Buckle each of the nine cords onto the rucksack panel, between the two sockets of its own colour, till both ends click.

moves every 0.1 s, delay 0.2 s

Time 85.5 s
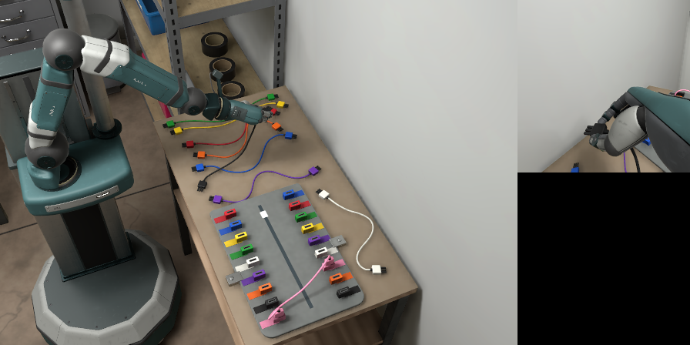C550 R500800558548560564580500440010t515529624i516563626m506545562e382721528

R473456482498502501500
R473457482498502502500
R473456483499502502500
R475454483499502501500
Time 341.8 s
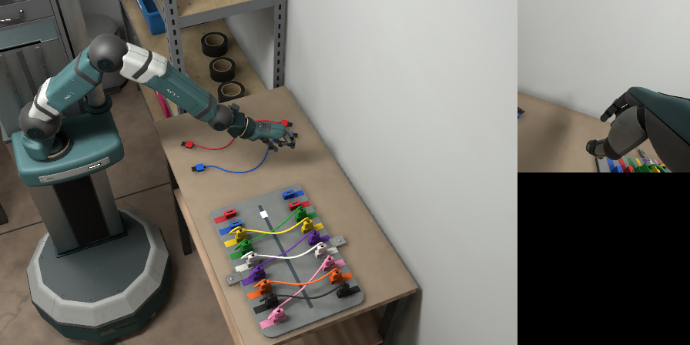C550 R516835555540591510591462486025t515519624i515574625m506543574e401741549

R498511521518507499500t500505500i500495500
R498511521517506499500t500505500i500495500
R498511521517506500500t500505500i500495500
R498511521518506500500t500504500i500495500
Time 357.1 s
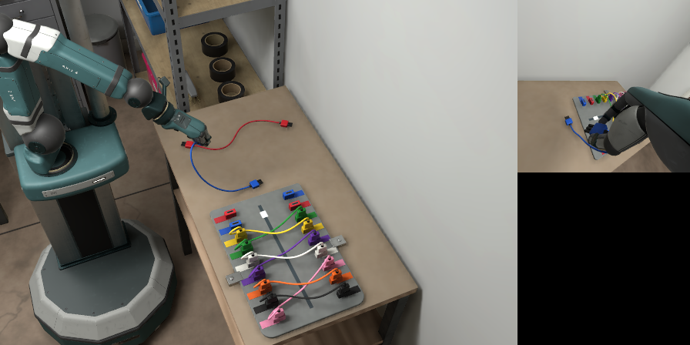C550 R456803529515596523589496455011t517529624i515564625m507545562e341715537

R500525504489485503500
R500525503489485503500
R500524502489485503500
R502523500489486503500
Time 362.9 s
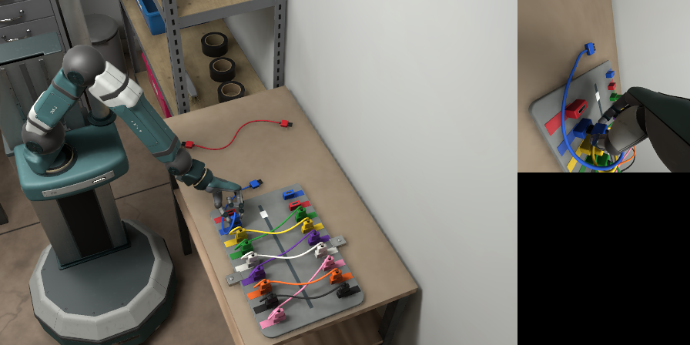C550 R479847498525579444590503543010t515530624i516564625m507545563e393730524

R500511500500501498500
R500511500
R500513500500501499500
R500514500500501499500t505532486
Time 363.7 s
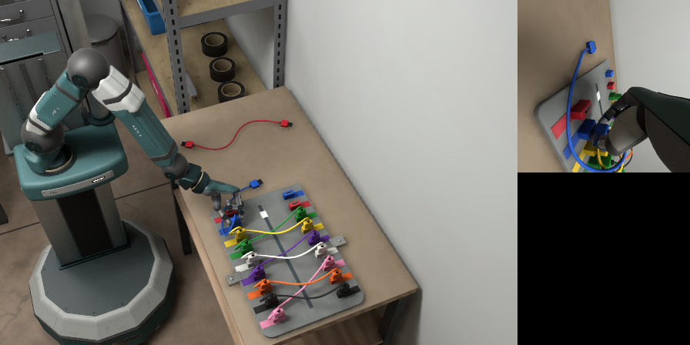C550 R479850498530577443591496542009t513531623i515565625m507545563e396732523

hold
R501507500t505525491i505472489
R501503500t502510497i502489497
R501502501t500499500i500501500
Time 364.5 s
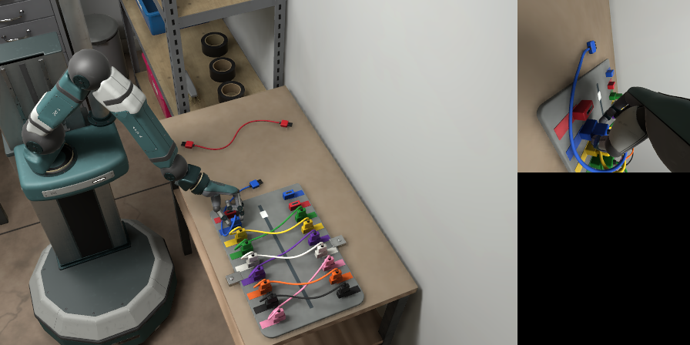C550 R479851498530577444591495541012t512529623i515568626m507545563e396733523

R495482510t503493501i500504500m500500506
R495479512504502499500t502498500m499500506
R498479510509506497500m499499505
R503483507512509496500i500499500m500499504
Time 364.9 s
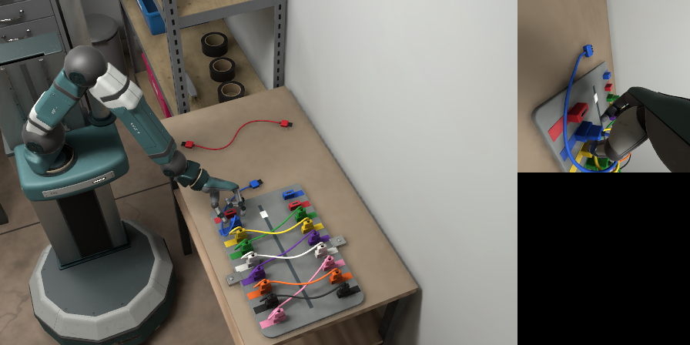C550 R478847500531577444590495543026t514519624i515575626m507544568e392730525

R505488504514510496500m500500502
R507491502514511496500
R507492501514511495500m500500501
R507493501514511495500
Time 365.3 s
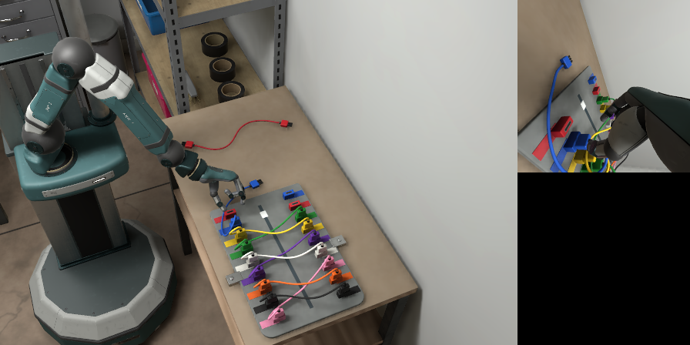C550 R479839503529584454594484530025t514519624i515575626m506544573e387726527

R507494500514511495500
R507495500514511495500
R507495500514510495500
R506494501514510495500
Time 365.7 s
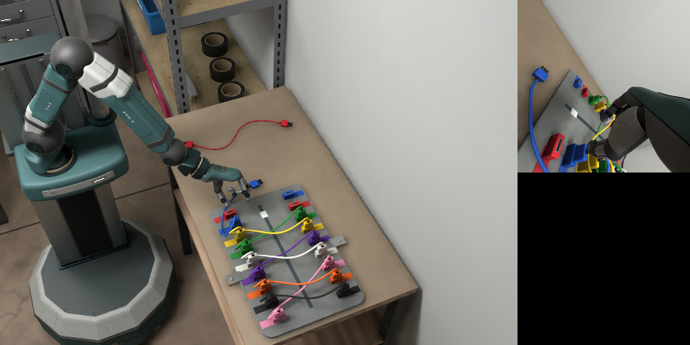C550 R482837504529590468596473510025t515519624i515574626m506543574e386726527

R506494501515510495500
R506494500515510495500
R506495500514510496500
R507495500515510495500
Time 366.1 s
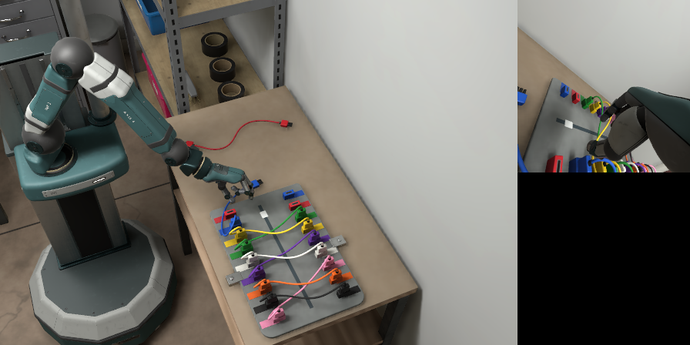C550 R485834505532593484593466489025t515519624i515574626m506543574e386726526

R507494500515510495500
R506494500514510495500
R505495501514509495500
R506495501515509495500
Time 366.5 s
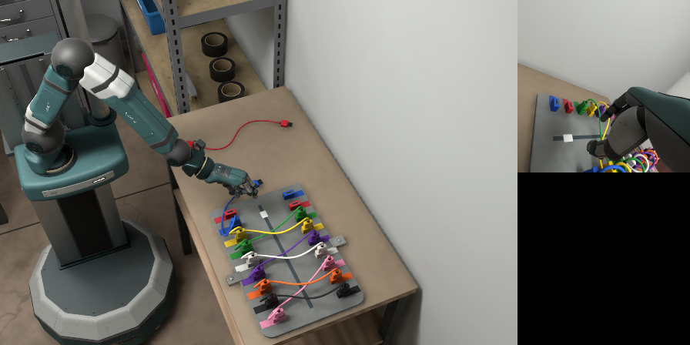C550 R488832506538593499587464467025t515519624i515574626m506543574e387726526

R506495500515509495500
R505496500514509495500
R505496500512508495500
R504497500509506497500
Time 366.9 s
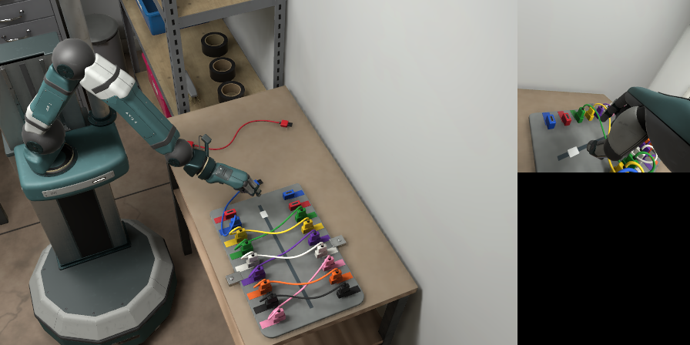C550 R491829507545588514579468447025t515519624i515574626m506543574e387727526

R502498500507504498500
R501499500
hold
hold
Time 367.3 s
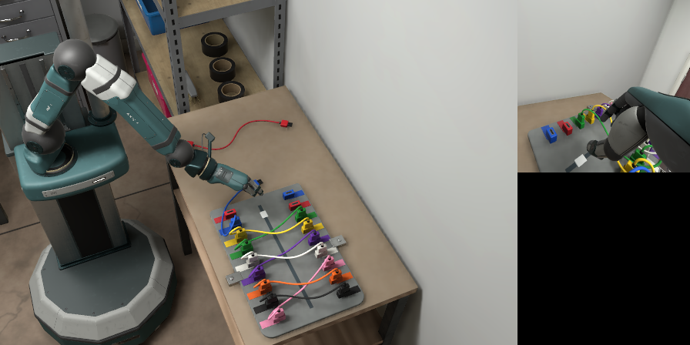C550 R493828507551583522572473436025t515519624i515574626m506543574e388727525

hold
B496500500
B486500500
B471500500
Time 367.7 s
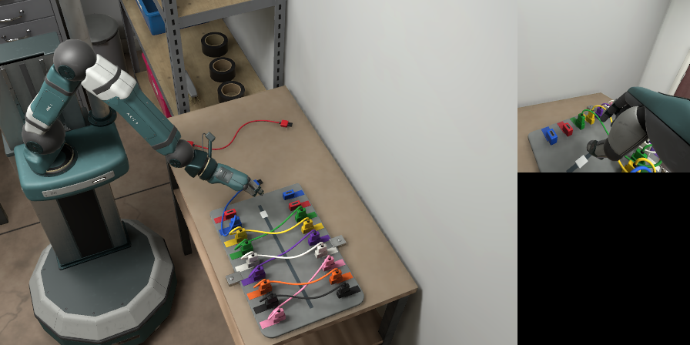C550 R493828507552583522571473435025t515519624i515574626m506543574e388727525

B458500500
B448500500
B443500499
B442500499
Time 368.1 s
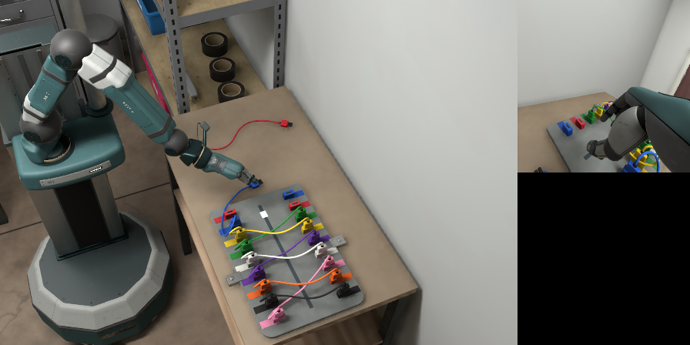C550 R488828520552583522571473435025t515519624i515574626m506543574e384727536

B447500500
B454500500
B466500500
B481500500
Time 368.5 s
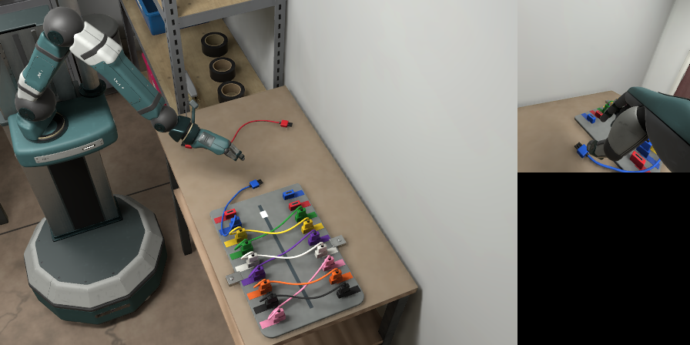C550 R478828542552583522571473435025t515519624i515574626m506543574e374727558

hold
hold
hold
hold
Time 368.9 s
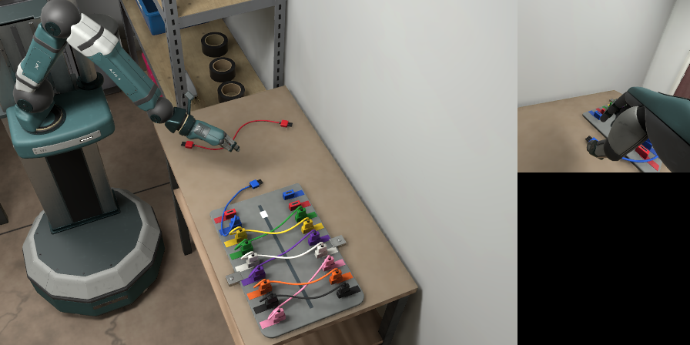C550 R476828548552583522571473435025t515519624i515574626m506543574e371727567

hold
hold
hold
hold
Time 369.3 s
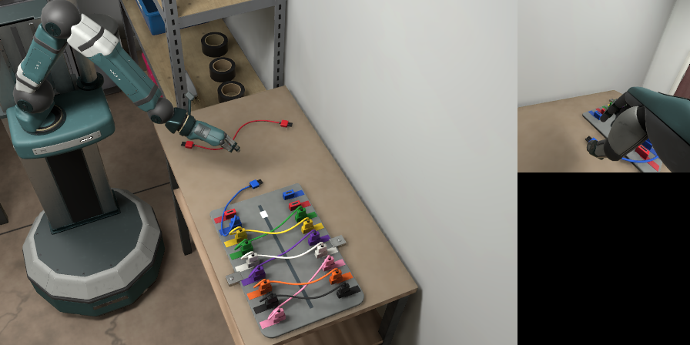C550 R476828548552583522571473435025t515519624i515574626m506543574e371727567

R501505497503502499500
R502510493506505498500
R504516489508507497500
R504520486510509496500
R505523484512510495500
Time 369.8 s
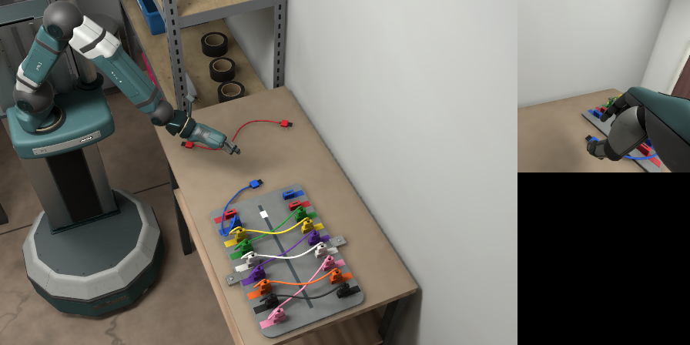C550 R476830547553581524569475432025t515519624i515574626m506543574e373728566

R505524483513511495500
R505525483514511494500
R505525482514511494500
R505523483512510495500
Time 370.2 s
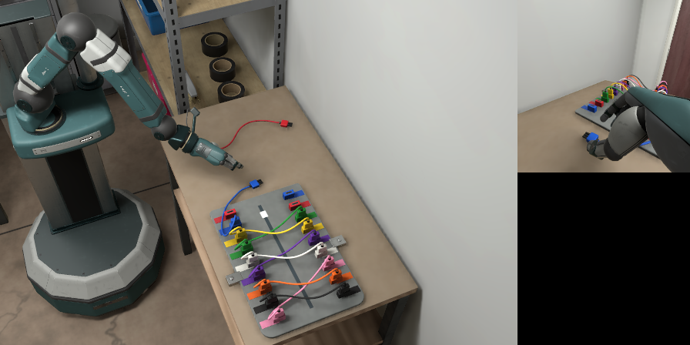C550 R479839541562573529557484419025t515519624i515574626m506543574e381735562

R504521486511508495500
R502516489508507496500
R501511491506505497500
R501505495
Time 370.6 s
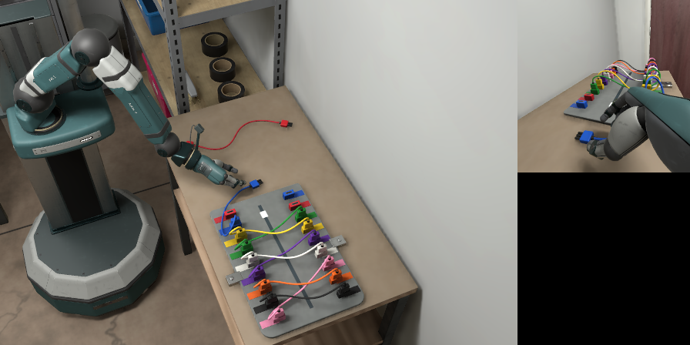C550 R482849535572561532543496410025t515519624i515574626m506543574e389743557

hold
R499500500
hold
R501501500
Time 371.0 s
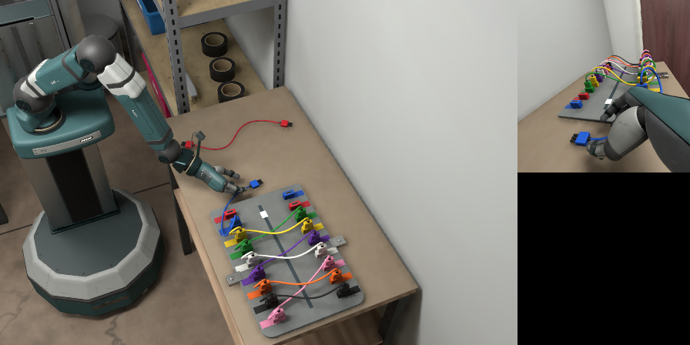C550 R482852533575557532539500408025t515519624i515574626m506543574e391746555

R506505503500499500500
R511510506
R517513508500498500500
R519514509500498500500
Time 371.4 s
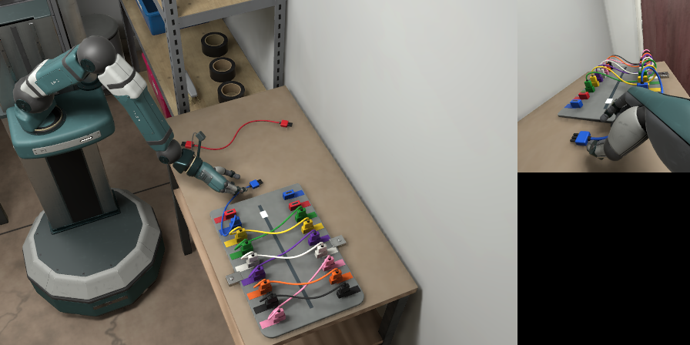C550 R483853533575557532540500408025t515519624i515574626m506543574e392747555

R516511508500498500500
R512507506
R506504503
R502501501500500500500
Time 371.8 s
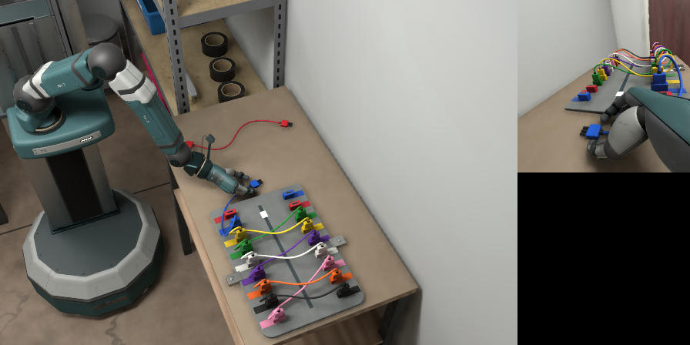C550 R491858537574557535543500410025t515519624i515574626m506543574e397753556

R500501500
Rt500504500i500493499
hold
Ri500494500
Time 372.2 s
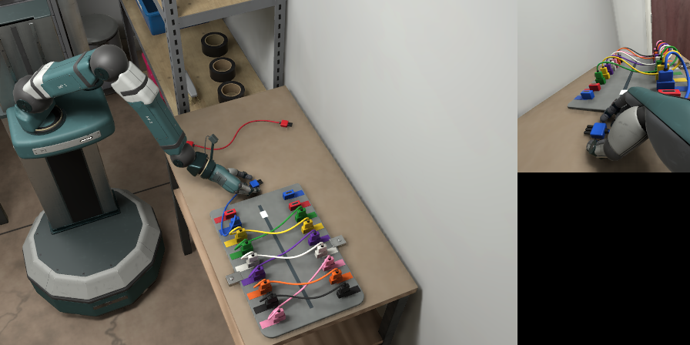C550 R492859538574557536543500410025t515520624i515574626m506543574e398755557

Rt500504500i500496500
Ri500496500
Rt500503500i500494500
Rt499503500
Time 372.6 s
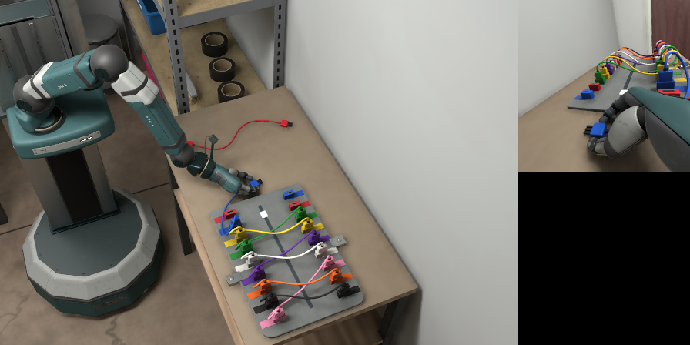C550 R492859538574557536543500410017t516524624i515568626m506543574e398755557

Rt499504500i500495500
Rt500499500i500497499
R500501500500500500500t500511498i501486496m500500499
Rt502523492i504475490m500500497
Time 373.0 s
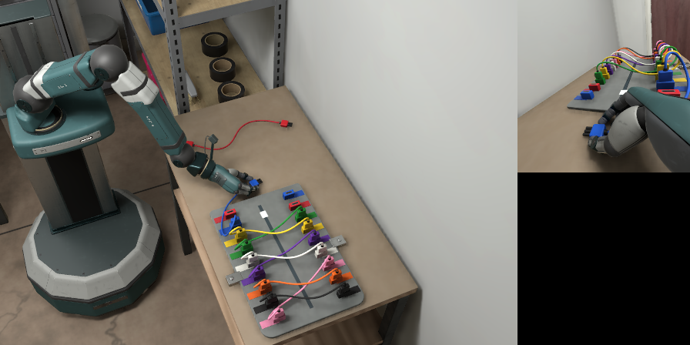C550 R492859537574557535543500410013t516526624i516565626m506543574e398755557

Rt503533487i506468485
Ri506470486m500500497
Rt501526491i503475489m500500497
Rt501526491m500500497
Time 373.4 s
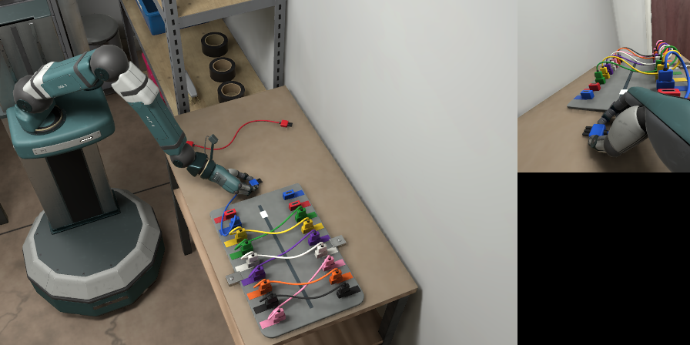C550 R492859538574557536543500410011t516527624i516562625m506544572e398755557

Rt501525492i503476490m500500497
Rt502526491i496474489m500500497
Rt504529489i494472487m500500497
Rt504531488i492472486m500500497
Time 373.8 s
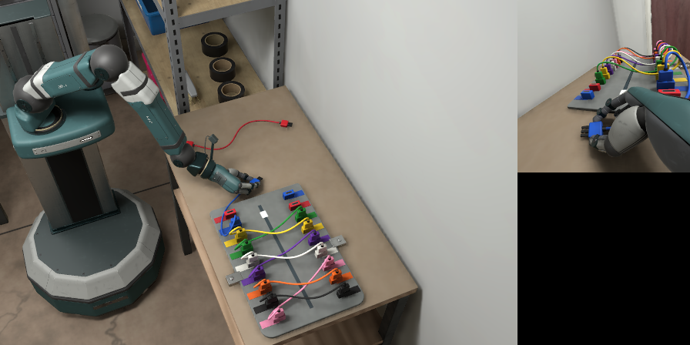C550 R492859538574557536543500410009t515528624i529560625m506544568e398755557

Rt503530488
Rt501518494i501484493m500500502
Rt500501499i499502499m500500505
Rt499492501i498511500
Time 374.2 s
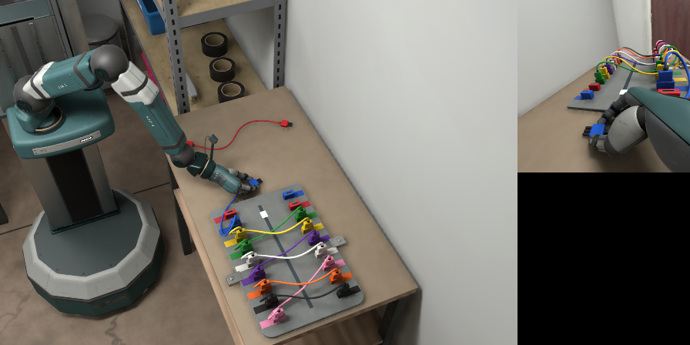C550 R492859538574557536543500410010t516528624i517562626m506544565e398755557

Rt499491500i499512500m500498505
Rt499490501i499512500m500499504
Rt499492500i500509500
Ri500507500m500501503
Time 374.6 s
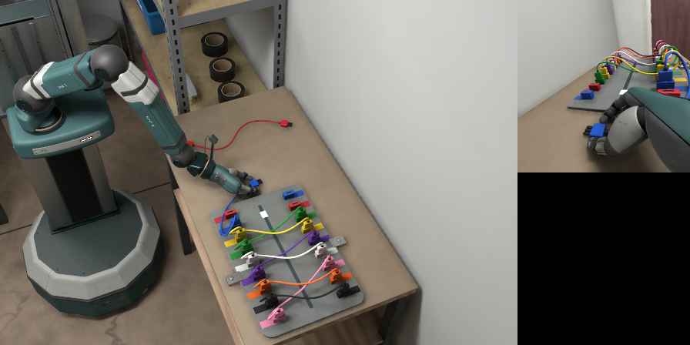C550 R492859538574557536543500410020t516522624i515571625m506542571e398755557

R498499499
R492495496500501500500t499499500i500504500
R486490493500502500500t500511499i501491499m500501499
R482486492500502500500t501523496i502479497m500500497
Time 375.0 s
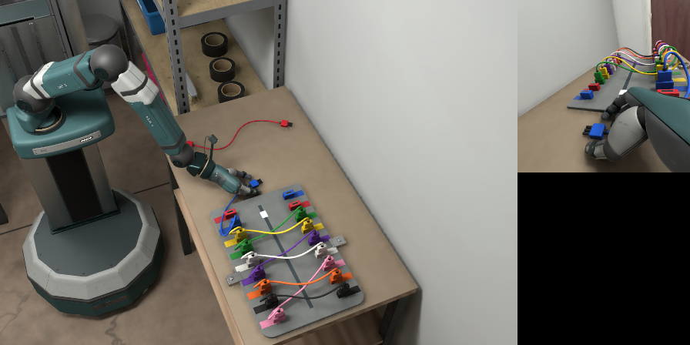C550 R491859537574557535543500410030t515516624i515579625m506543574e398755557

R481485492500502500500t500502500i500499500m500501500
R484488493500502500500i499504501m500500501
R489492494500502500500
R495496497
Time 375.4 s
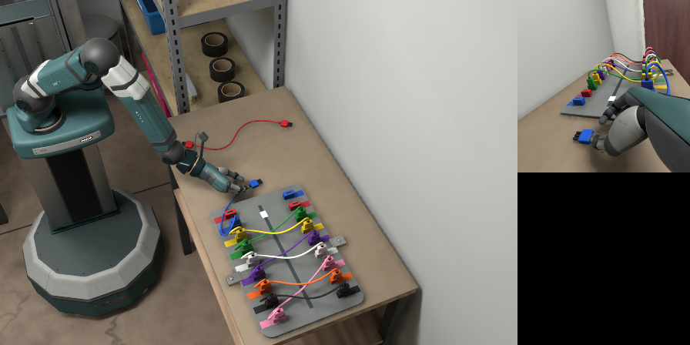C550 R484853534575557533540500408014t516528623i516569624m507544573e393749556

hold
Rt500499500
hold
R503501502t500510500i500491500
R508504505500499500500t500512500i500488500
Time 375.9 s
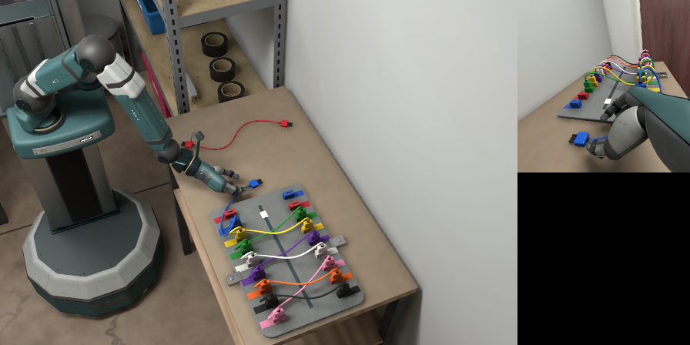C550 R482852533576557532539500408024t515520624i515574625m506544574e391746555

R512506507500498500500t500511500i500488500
R513507507500498500500t501505499i501494499
R510505505t500499500i500498500
R505502503500499500500t500504498i501493498
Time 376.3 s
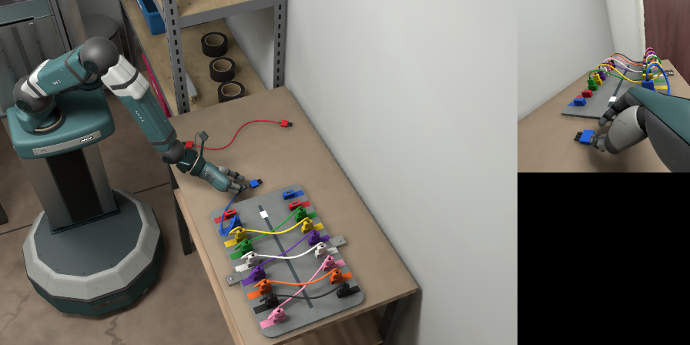C550 R486853535575557533541500409008t515531624i515563625m507544574e393748556

R501502501t501516495i502482494m500500497
R499506500t500500501i500499500m499500500
R500510500t501508498i501493498m500500499
R500511500t500493502i499508503m500500502
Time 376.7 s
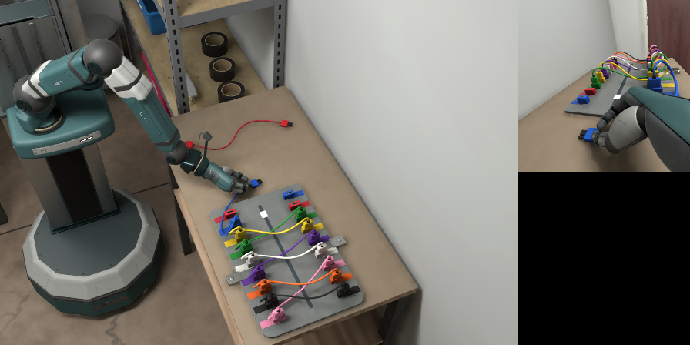C550 R488855536574557534542500409000t516539622i517551622m507544573e394750556

R500508500m500500501
Rt499489502i498512502
Rt499487501i498515501
Rt499486501i499515501
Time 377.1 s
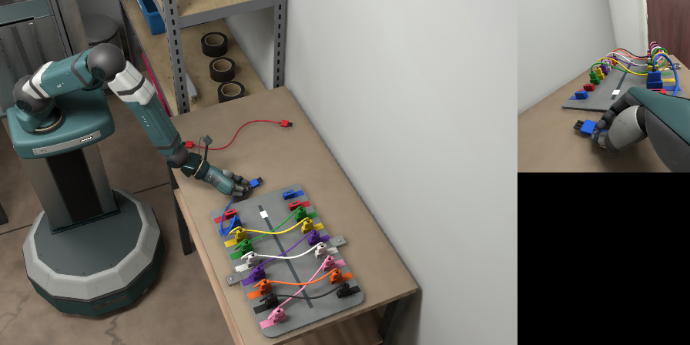C550 R488859536574557534542500409002t516534623i516557625m506544574e396753556

Rt499488500i500513500
Rt499491500i500510500
Rt499493500i500508500
hold
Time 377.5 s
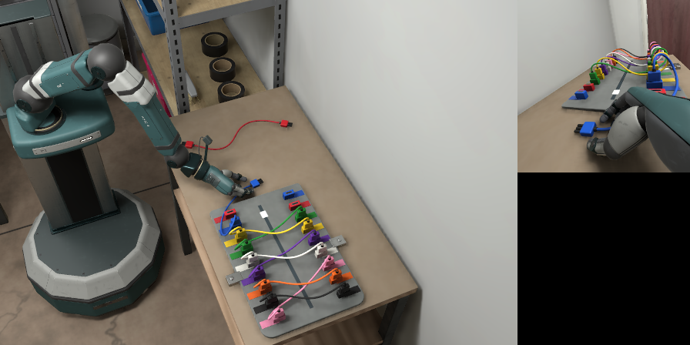C550 R488859536574557534542500409023t516521624i516573625m506544574e396753556

R501501500
R503500501t499504500i500498500
R506500502500499500500t500514498i501488498m500500498
R508501504t501524495i502478496m500500497
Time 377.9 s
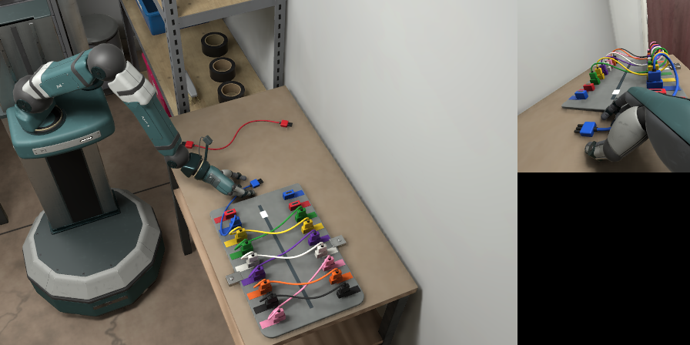C550 R488859536574557534542500409030t516516624i516579625m506544574e396753556

R508500504500499500500t501527493i502475494m500500497
R507499503t499490502i499507502m500500502
R504500502t499482504i498515503m500500502
Rt498479503i498516502
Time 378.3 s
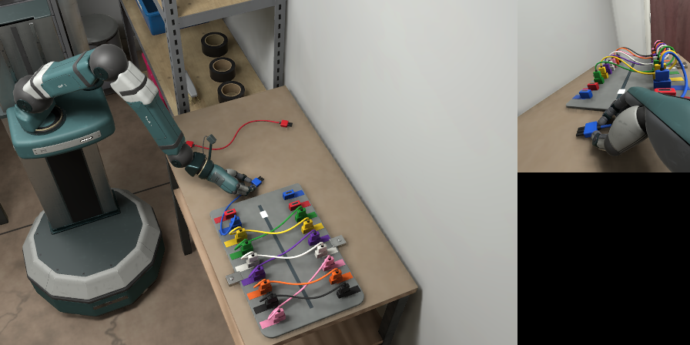C550 R491859538574557535543500410003t516535621i517562623m506544571e397754556

R501500500t499489501i499507501m500500501
R500501499500500500500t499508500i499496500
Ri500495500
R500501500t500510499i500493499
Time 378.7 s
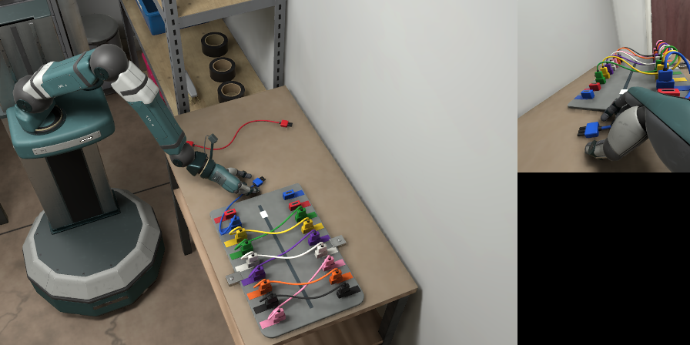C550 R492859538574557536543500410029t515516625i515576626m506544574e398755557

Rt499507499i500493499
Rt499506500i500494500
Rt499503500
Rt499504500i500495500
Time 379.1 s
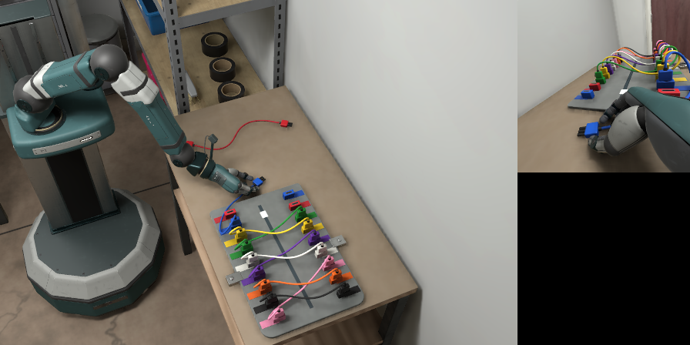C550 R492859538574557536543500410014t516527624i515569625m506543574e398755557

Rt499505500i500494500
Ri500494500
Rt499505500i500494500
Rt499501499i500493499
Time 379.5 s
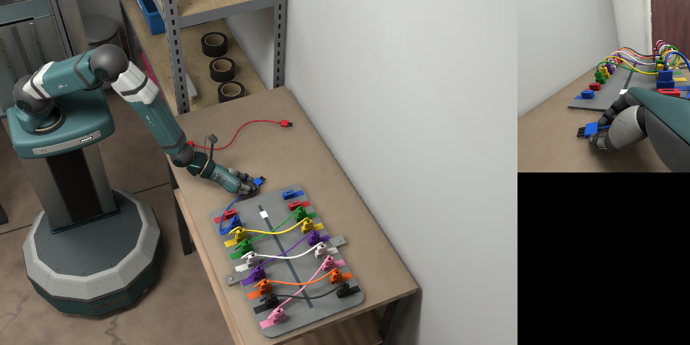C550 R492859538574557536543500410008t516531625i516564626m506543574e398755557

Rt500512496i502488496m500500499
Rt501524491i504476491m500500497
Rt503536484i506467483
Ri506466483m500500497
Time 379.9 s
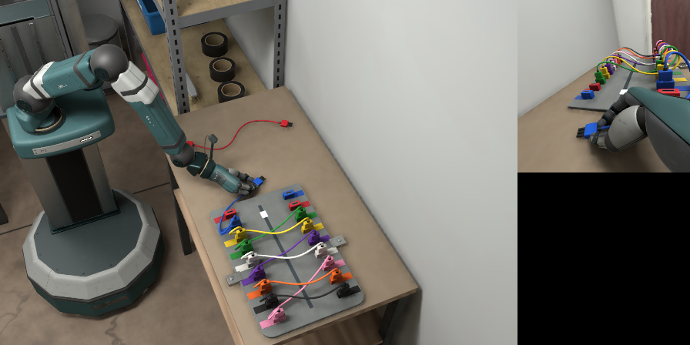C550 R492859538574557536543500410005t516532625i516561626m506544574e398755557

Rm500500497
Rm500500497
Rm500500497
Rm500500497
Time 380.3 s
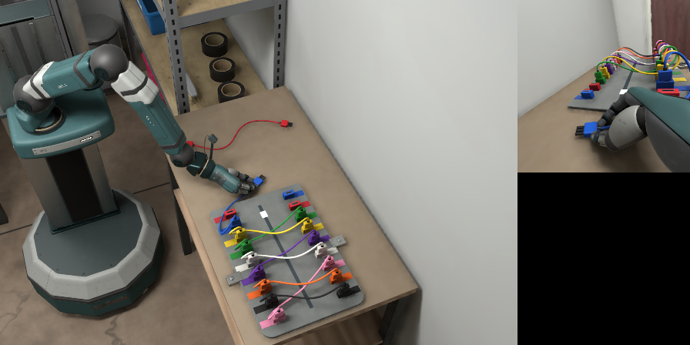C550 R492859538574557536543500410002t516535624i516560626m506544570e398755557

Rt503531486i505470485
Rt502517493i503483492m500500501
Rt500495499i500504499m500501504
Rt500485500i499514500
Rt500483500i498515500m500501504
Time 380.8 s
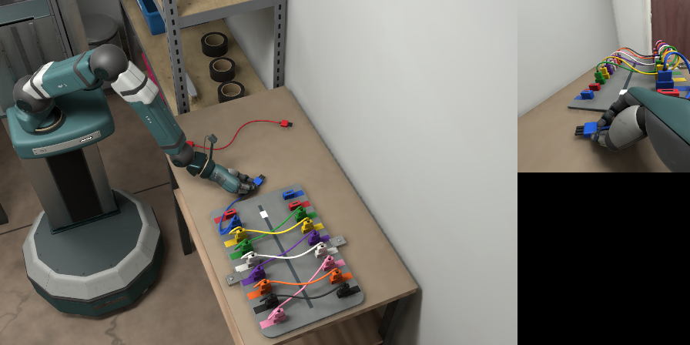C550 R492859538574557536543500410002t515535624i517560626m506544567e398755557

Rt499484500i498512500
Rt499488500
Rt499493500i499503500m500499502
R497499499t499496500
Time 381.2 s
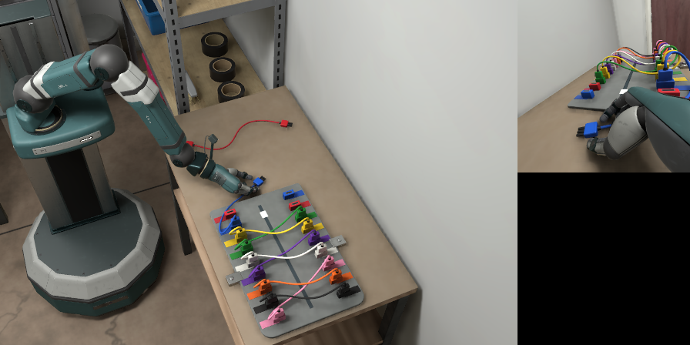C550 R492859538574557536543500410024t516520624i516573625m506545572e398755557

R492495496500501500500t500504500i500500501
R487490493500502500500t500514499i501492499m500499499
R482486491500502500500t501524496i502481496m500500497
R481486492500502500500t500501500i500501500m500500501
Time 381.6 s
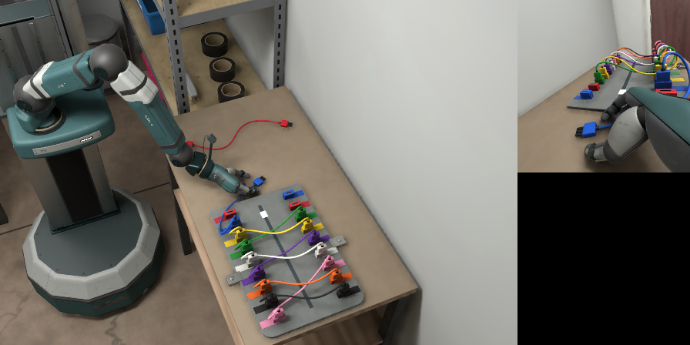C550 R490858537574557535543500410031t515514624i515576625m506544574e397753557

R484488493500502500500i499507501
R489492495m500500502
R495496497
R499499499500500500500
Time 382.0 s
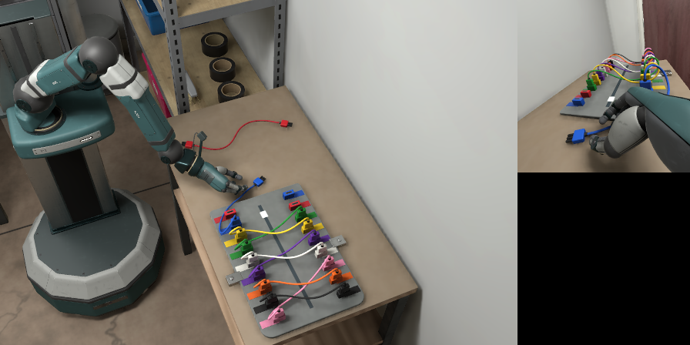C550 R483853534575557533540500408018t515524623i516571625m506544574e392747556

hold
hold
R503499502498498503500
R506498503496496505500
